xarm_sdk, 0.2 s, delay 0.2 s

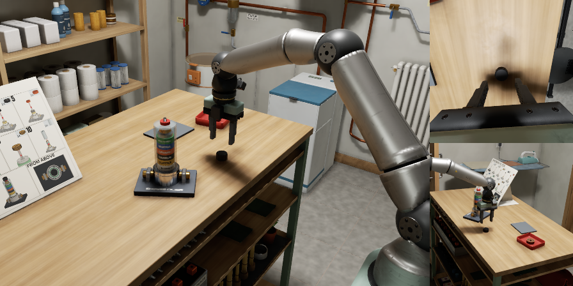R 637 -190 73, 0 1 -100, -100 -5 0, 54. Camera 14 778 651, 49 -74 -46, -82 -57 3
arm.set_servo_cartesian([637.1, -190.0, 72.9, -179.9, 0.3, -87.1])
arm.set_gripper_position(419)

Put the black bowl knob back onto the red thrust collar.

arm.set_servo_cartesian([636.8, -190.6, 66.6, -179.9, 0.2, -87.3])
